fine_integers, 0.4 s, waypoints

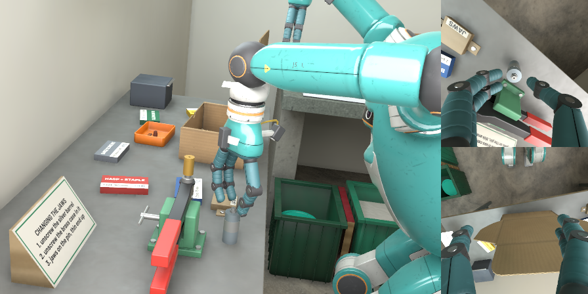R 364 -76 279, 0 0 -100, 0 100 0, 126, tips 0 -75 146, 12 74 147, -12 74 147. L 384 422 81, 0 0 -100, -68 74 0, 37, tips 0 28 145, 12 -27 146, -12 -26 146. Base. Camera 261 1222 480, 18 -92 -35, -97 -23 10
36415,-7586,27936,24,31413,14,12610,0,-7488,14559,1151,7363,14674,-1152,7363,14674,38424,42218,8102,-11422,29227,50,3709,0,2770,14529,1151,-2656,14637,-1152,-2641,14631,0,0,0

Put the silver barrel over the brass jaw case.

36425,-7580,27930,25,31415,13,12610,0,-7487,14560,1151,7360,14675,-1152,7360,14675,38386,42344,4391,-11401,29233,55,2962,0,2370,14479,1152,-2223,14636,-1152,-2228,14625,4,4,0
